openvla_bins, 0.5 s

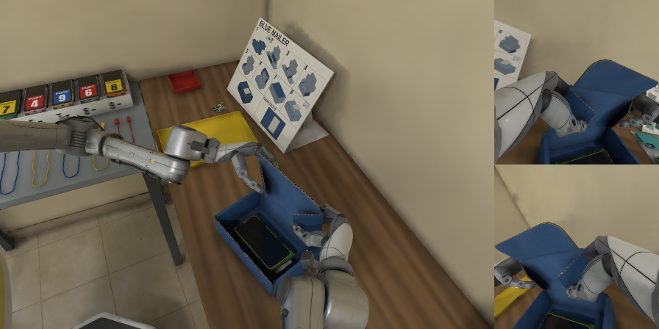R 136 120 752, -46 -21 86, 76 -59 27, 32, tips 13 19 134, 25 68 136, 7 67 136, -12 67 131. L 54 40 822, 61 79 -6, -77 58 -26, 28, tips 14 -21 134, 25 -65 136, 6 -65 135, -11 -64 132. Base. Camera 795, -1 -68 -74

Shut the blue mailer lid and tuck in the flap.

128 128 128 128 128 128 0 129 148 123 127 115 125 128 124 126 128 123 127 128 128 128 128 128 128 19 129 115 126 127 135 126 128 131 127 128 129 127 128 128 128
